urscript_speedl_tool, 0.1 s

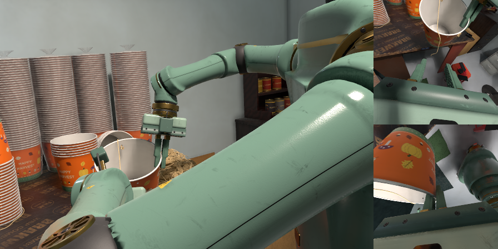R -86 270 850, -15 94 -29, 96 21 19, 5. L -152 301 662, -7 49 87, 100 0 8, 46. Camera 467, -1 20 98, 100 6 0

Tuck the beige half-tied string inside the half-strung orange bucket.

speedl(in_tool([0.000, 0.000, 0.000, 0.00, 0.00, 0.00]), a=5) # right
rq_move(254) # right
speedl(in_tool([0.000, 0.000, 0.000, 0.00, 0.00, 0.00]), a=5) # left
rq_move(149) # left
